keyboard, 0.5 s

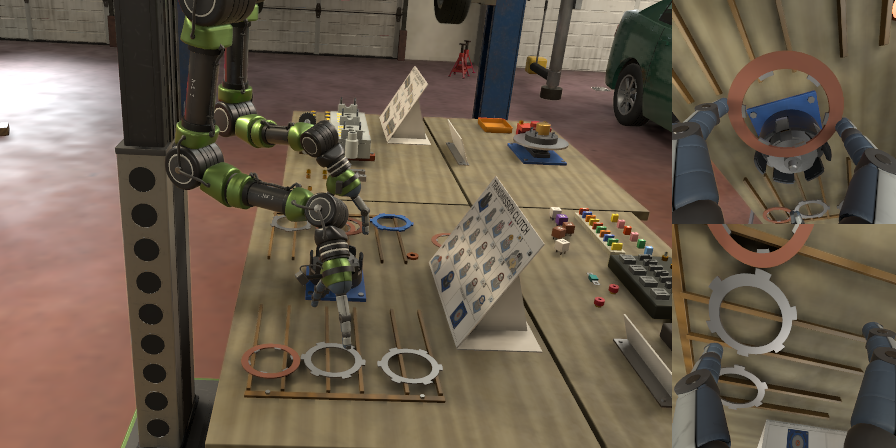R 34 758 1231, 0 100 -1, -36 0 93, 126, tips 0 -78 144, 12 88 140, -12 104 128. L 51 706 1631, 1 100 0, 94 0 -34, 126, tips 0 66 145, 12 -64 147, -12 -104 128. Base. Camera 1650, 2 40 92, 100 -5 0

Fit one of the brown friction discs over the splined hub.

R> s1 L> a11 f12 s85 e5 x11 thumb 0 -14 1
